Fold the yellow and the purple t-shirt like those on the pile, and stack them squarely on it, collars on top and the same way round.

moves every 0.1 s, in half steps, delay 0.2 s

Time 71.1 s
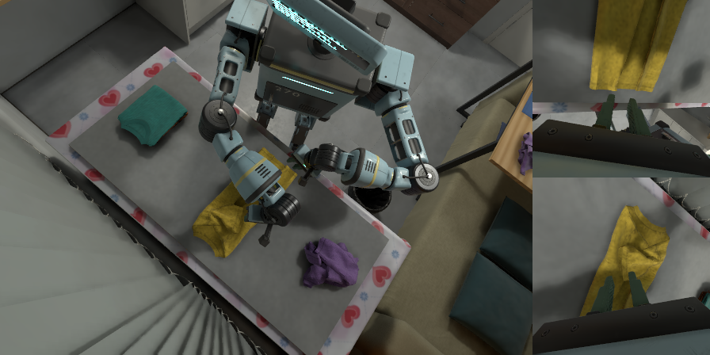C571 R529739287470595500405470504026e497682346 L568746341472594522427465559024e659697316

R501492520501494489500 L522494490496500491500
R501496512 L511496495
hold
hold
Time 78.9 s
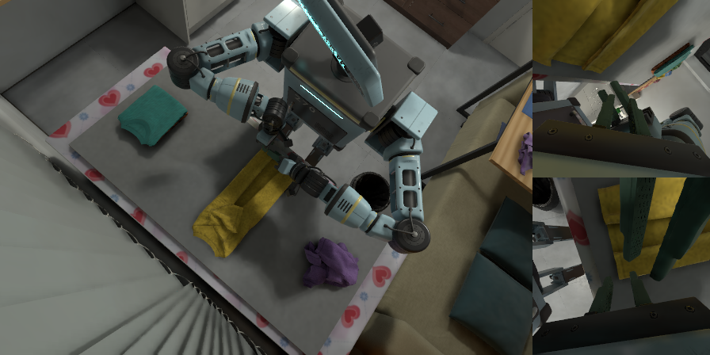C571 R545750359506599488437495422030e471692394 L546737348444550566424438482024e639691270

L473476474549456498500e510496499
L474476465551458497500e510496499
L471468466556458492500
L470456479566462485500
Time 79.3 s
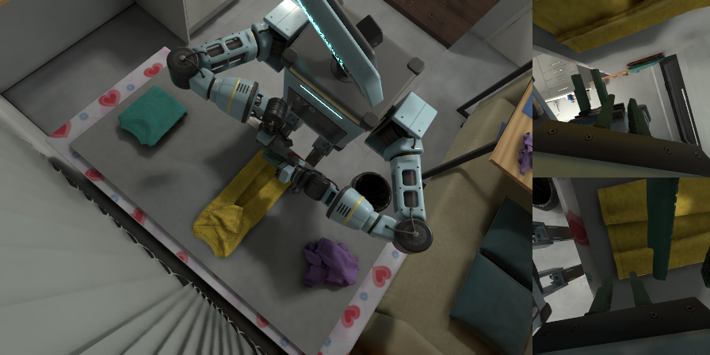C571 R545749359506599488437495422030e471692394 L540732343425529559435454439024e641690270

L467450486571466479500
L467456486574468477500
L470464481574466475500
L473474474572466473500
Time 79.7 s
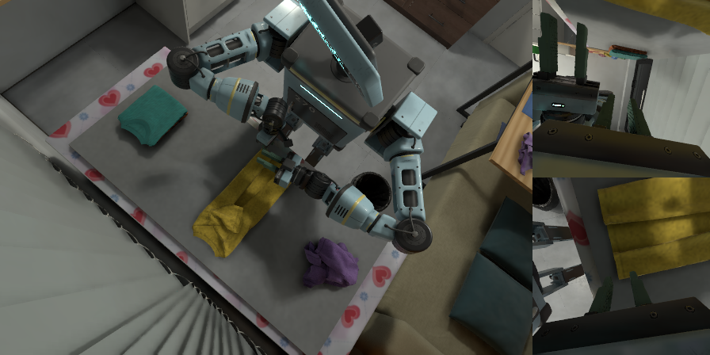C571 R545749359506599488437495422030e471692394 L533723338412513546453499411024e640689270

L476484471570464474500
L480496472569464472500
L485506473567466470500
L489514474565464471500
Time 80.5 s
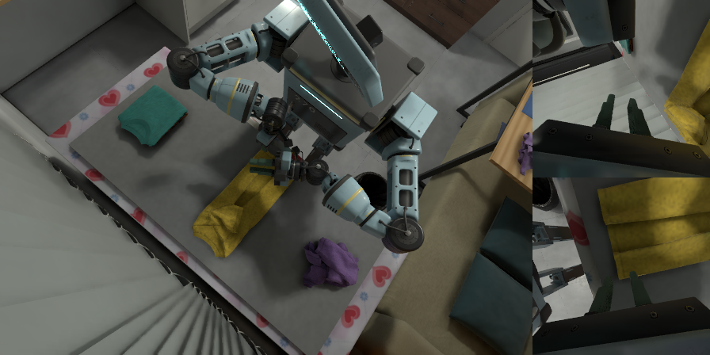C571 R545749359506599488438495422030e471692394 L526722327404524510517586452024e634690270

L521544494551466466500
L528544497547466465500
L533544502542466464500
L539542506538468465500
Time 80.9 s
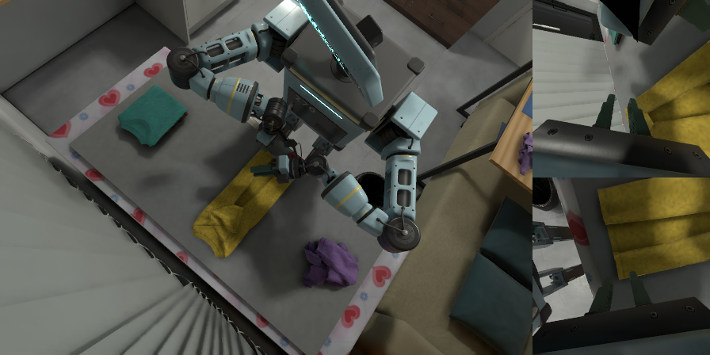C571 R545749359506599488438495422030e471692394 L529730325411546499546589496024e631691271

L542542510537470466500
L547538513532470465500
L550536516528472464500
L550532516524474467500e490506503
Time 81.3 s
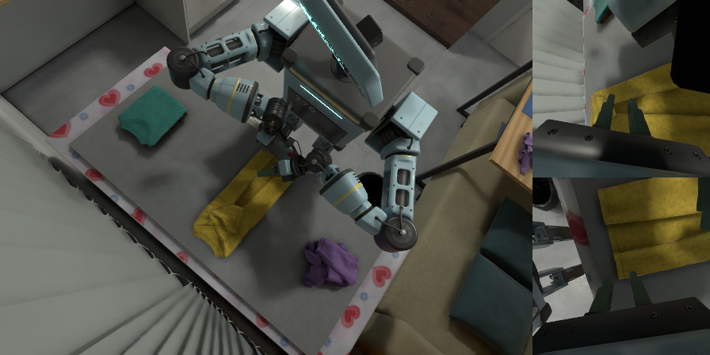C571 R545749359506599488438495422030e471692394 L538739326427568496564570533024e629691271

L552528516523476467500e492508502
L552524517521478468500e492504502
L552518517517480469500e490502503
L550514518513482472500
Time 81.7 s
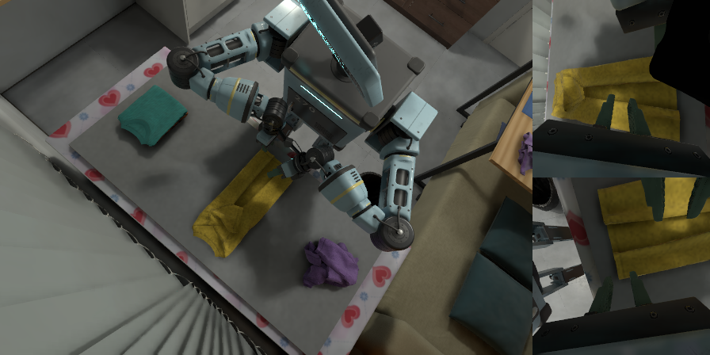C571 R545750359506599488437495422030e471692394 L549746330447585498570545556024e627692271

L548514517511484472500
L545510515510484475500
L540506512507486478500
L538504511505488480500
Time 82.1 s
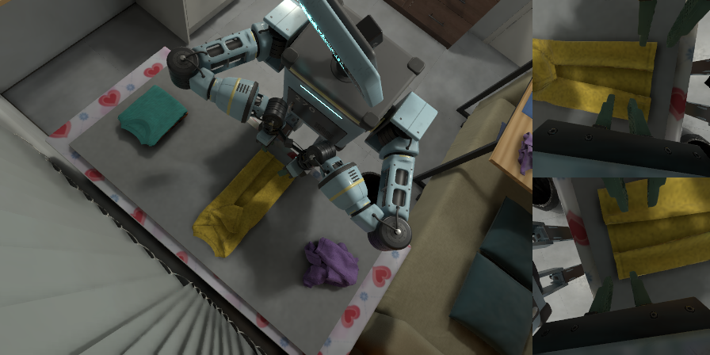C571 R545749359506599488437495422030e471692394 L560749333466594501568524569024e625692272

L534502510506490482500e496506501
L529502509504492484500e498508501
L525502508503494487500
L518500506503496489500
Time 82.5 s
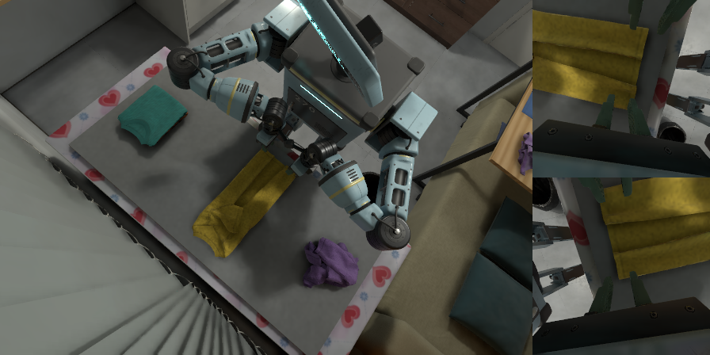C571 R545749359506599488437495422030e471692394 L568749336479598502565512575024e624692272

L516500504502496491500
L509500504501498496500
L505500503501500498500
hold
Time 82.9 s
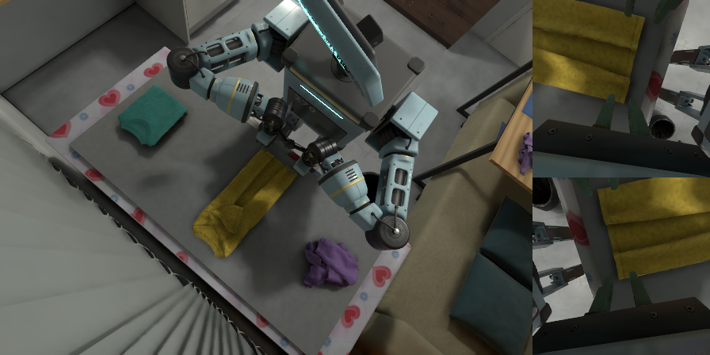C571 R545749359506599488438495422030e471692394 L572749337487599503563506578024e623692272

hold
R500508500 L500510500498500501508
R500520500 L500520500
R500532500498500501500 L500532500
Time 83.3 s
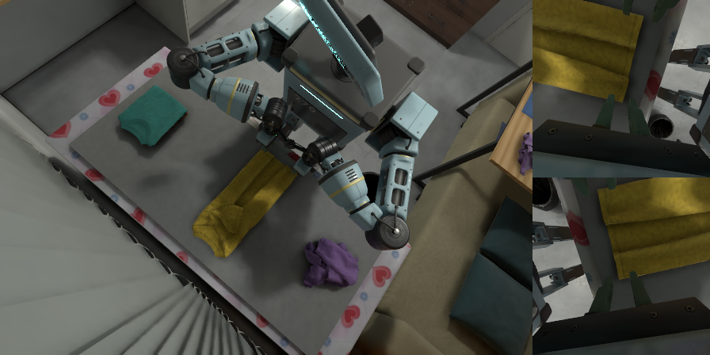C571 R545750359506599488438495422030e471691394 L572750337487599504563505578024e623692272

R499538498 L498540501499500502500
R501542498499500502500 L499544502
R501542498499500502500e505520495 L501542502498498501500
R500534500 L502536501498498501500
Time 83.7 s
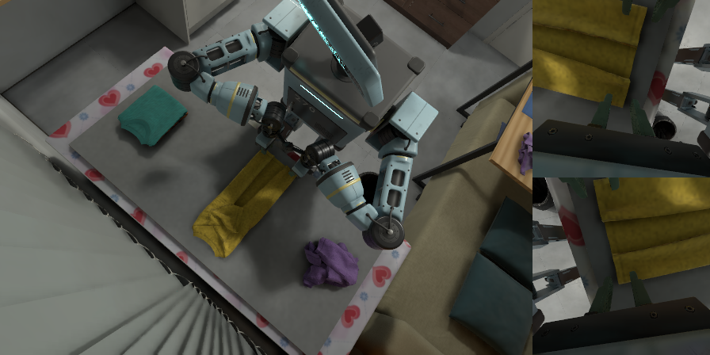C571 R545757358506599488437494422030e471696394 L572757337486599503563507578032e623697272

R500524500498500501500 L500526500
R500512500 L500514500
hold
hold
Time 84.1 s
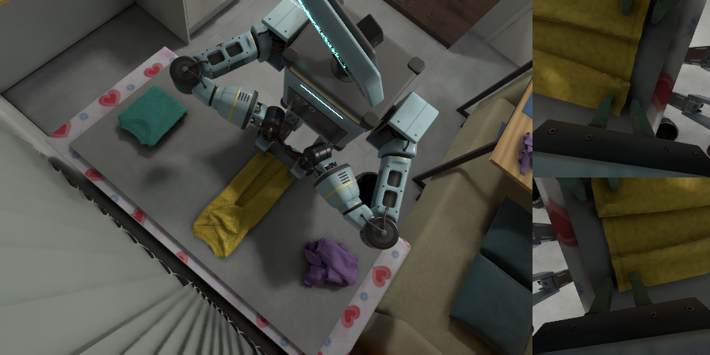C571 R546763358505599486438492422030e472700394 L572764338486599502562508578032e623702273

R500502500
L500502500
R500504500500500500503 L500504500
R500506500 L498506501
hold
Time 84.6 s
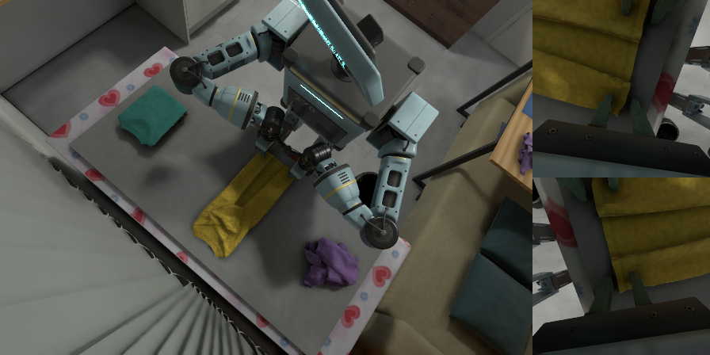C571 R546763358505599486438492422030e472700394 L572764338486599501562508578032e623702273

L501504502
L500504500
hold
L500504500
R499504498
L501504502500500500500
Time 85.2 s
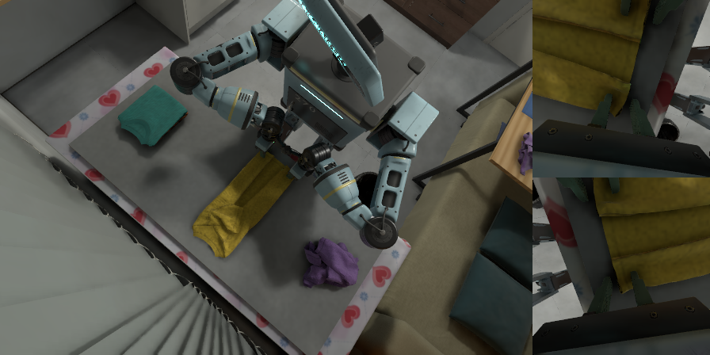C571 R546764358505599486438492422033e472700394 L572765338486599501562508578032e623703273

hold
hold
hold
hold
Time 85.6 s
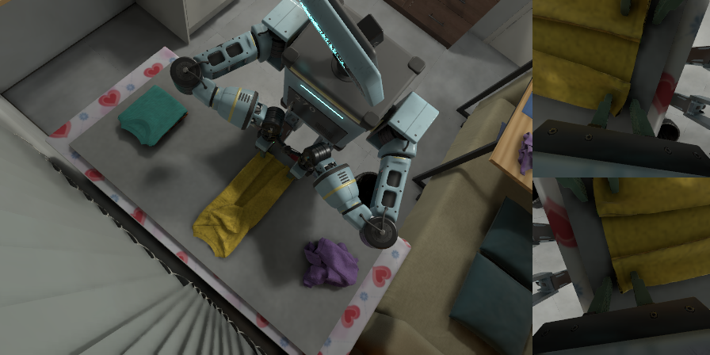C571 R546764358505599486438492422033e472700393 L572765338486599501562508578032e622703273

hold
R498504499500500500467 L500504500502500499468
R497504497 L498504499
R497504497 L497504497500500500500
R498506499 L498504499
R497506497 L498506499
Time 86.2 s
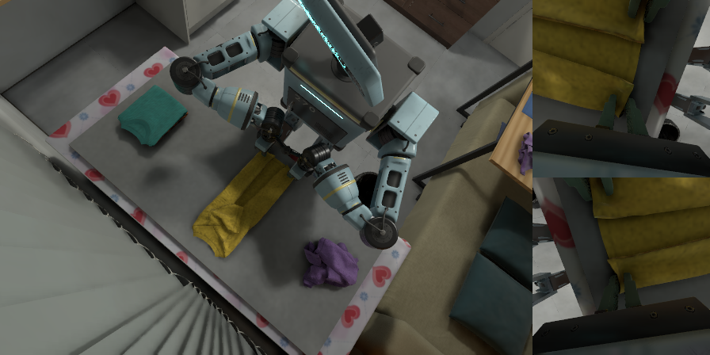C571 R545763357504599486438491422005e472700394 L571765337485599501562508578012e623703273

R495506495 L497506495
R494504493 L497504495
L497504495
hold
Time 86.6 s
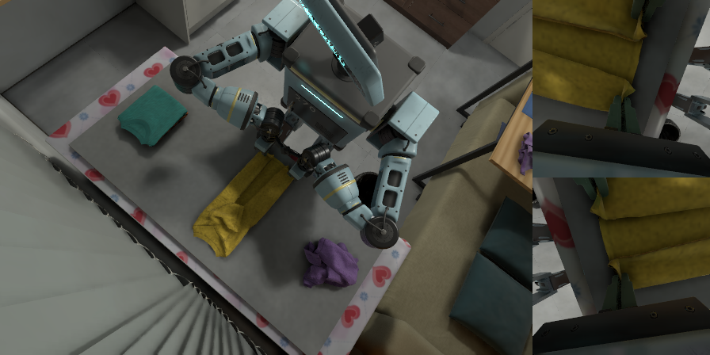C571 R545763357505599486438492422004e472700394 L571765337486599501562508578004e623702273

hold
hold
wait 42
R501504504505500497500 L503504503505500497500
R507500513512502491500 L509500512512500491500
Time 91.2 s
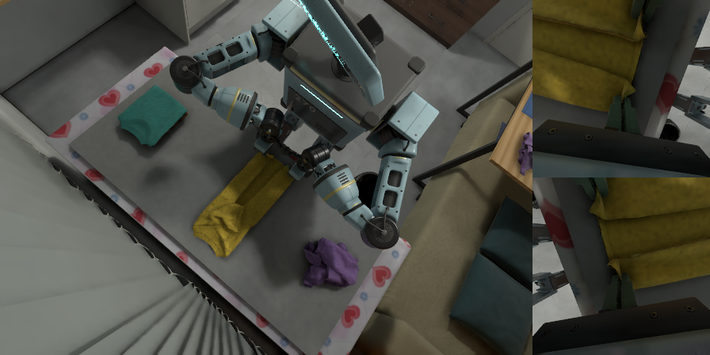C571 R545763357505599486438492422004e472700394 L571764336486599501562508578004e623702273

R516494523519502485500 L516492521519500485500
R524484529524500481500 L522484527524502481500
R524472527524500481500 L524474529526502481500
R518464520521500484500 L518464522523500484500
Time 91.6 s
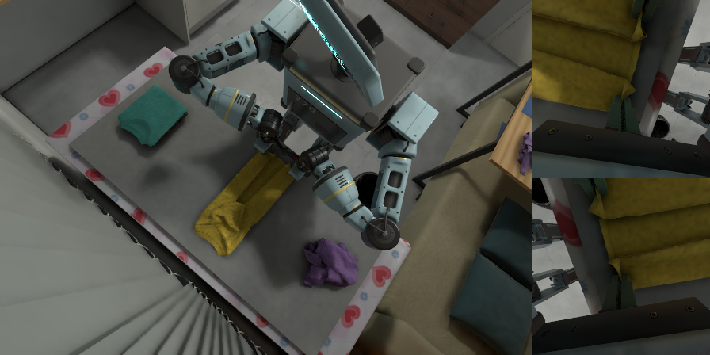C571 R547762360512599496437505423004e471700395 L573763339493599511563496578004e624702273

R506452507512500491500 L506450507
R494440491501500498500 L494438491501500498500
R485432483 L487432483496500501500
R482432478497500503500 L482432478496500501500
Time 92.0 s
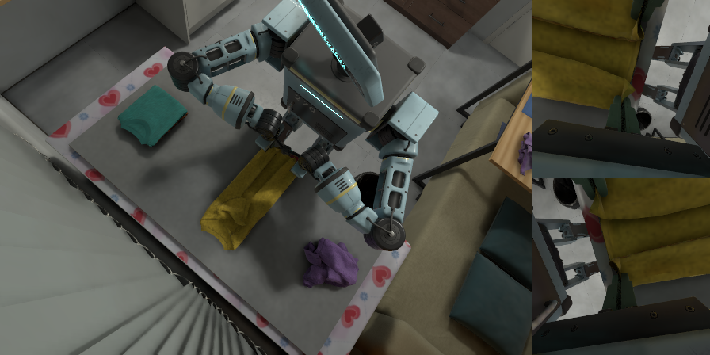C571 R550753363521597507438519424004e471698396 L576754342502597523562481576004e626700272

R476436471495500505500 L478438473495500503500
R473442466493500506500e501454502 L474442465493500506500
R470448462493500506500 L469448460493500506500e504458499
R466450457493500506500 L464450458491500506500
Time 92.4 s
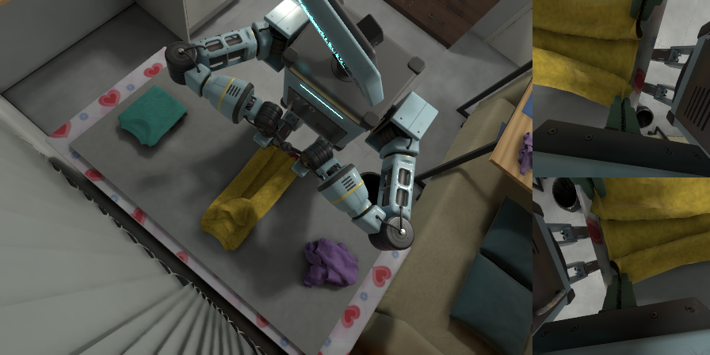C571 R545739357519598504438515423004e470689396 L572740337500598519562485577004e625691272

R463458454493500506500 L464458456491500506500
R461462452493500506500 L461462452493500506500
R460470450493500506500 L460468450495500503500
R460470448 L460470448495500503500
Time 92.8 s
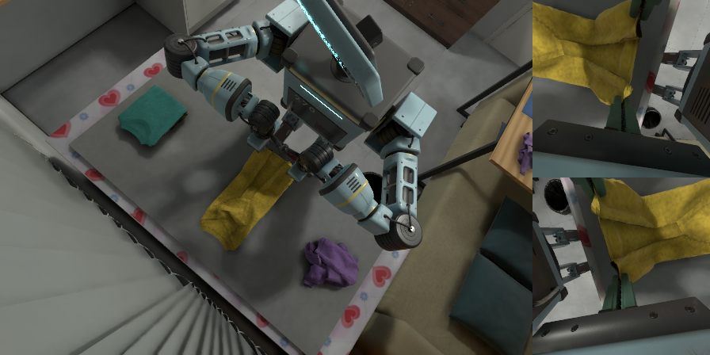C571 R538729348515599499437508423004e470682397 L564730328495599514563492577004e626683272

R459474447495500503500e507482494 L457474447495500503500
R457478445495500503500 L454478444495500503500
R454484444495500505500 L454482444495500505500
R454490444 L457490445495498505500
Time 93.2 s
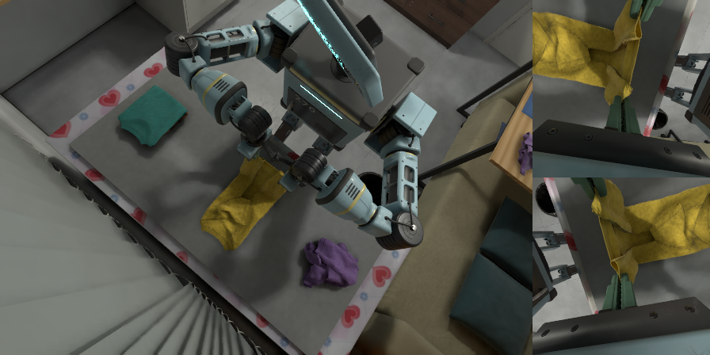C571 R529722337512599495437503422004e471679396 L555723317493599511563496578004e625680272

R457498445497500503500 L457496445
R457506447 L455504446e481498505
R455512448 L455512446498500501500
R457518445 L455518446
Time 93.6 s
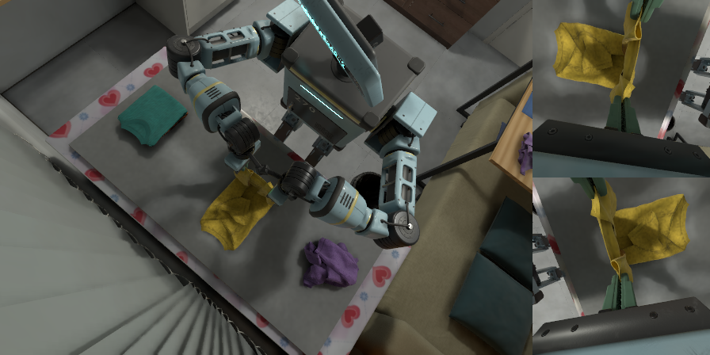C571 R519721325510599493437500422004e472678393 L546722305491599509562499578004e622680273

R457524447 L457524447
R459528447e514510476 L457526447
R460528450500500500500e516508475 L460528450500500500500
R463530454e518512473 L461530454
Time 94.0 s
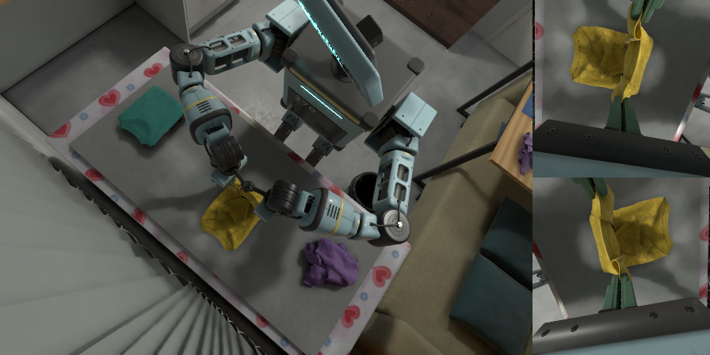C571 R510725314510599493437500422004e475681388 L536726293491599508563499578004e617682274

R464536456501500498500 L464536456502500499500
R466542457 L466542455503500497500
R469548460503500497500 L467546459
R470550462 L470550462501500498500
